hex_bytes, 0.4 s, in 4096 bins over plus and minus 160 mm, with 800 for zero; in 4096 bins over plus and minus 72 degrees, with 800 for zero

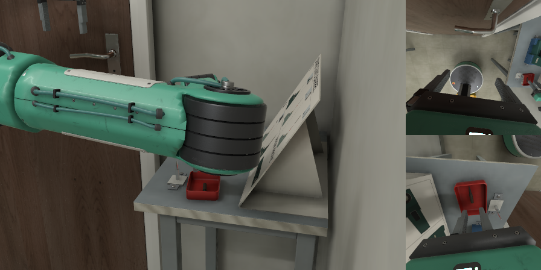R -1 467 935, 3 96 29, -100 3 2, 28. L -373 188 1210, 0 100 0, 92 0 -38, 110. Base. Camera 529, 0 38 92, 100 1 0

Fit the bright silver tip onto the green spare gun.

6A099264278D8E1381BF0800800800800800800000800800800
